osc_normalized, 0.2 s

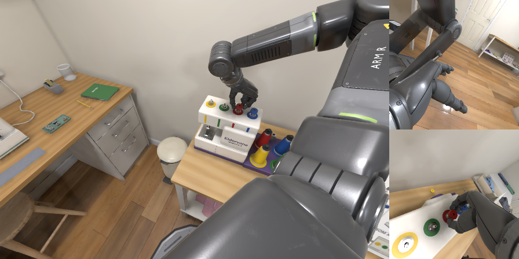R 319 -465 1026, 0 0 -100, -43 -90 0, 24, tips 15 28 124, 24 67 125, 6 67 125, -10 43 56, -22 42 51. L -82 334 539, -77 44 -47, 51 86 -3, 96, tips 15 12 123, 21 -106 124, 4 -106 125, -13 -107 122, -28 -104 102. Base. Head -37 49. Camera 60 -48 1418, 51 -40 -76, -61 -80 1

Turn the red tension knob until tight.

[0.000, 0.001, -0.002, 0.001, -0.002, 0.522, 0.32, 0.000, -0.023, 0.000, -0.003, 0.021, 0.001, 0.000, 0.026, -0.005, 0.001, -0.008, 0.026, 0.004, -0.013, 0.019, 0.000, 0.000, 0.000, 0.000, 0.000, 0.000, -1.00, 0.000, 0.000, 0.000, 0.000, 0.000, 0.000, 0.000, 0.000, 0.000, 0.000, 0.000, 0.000, 0.000, 0.000, 0.000, 0.000, 0.000, 0.000, 0.000, 0.000]
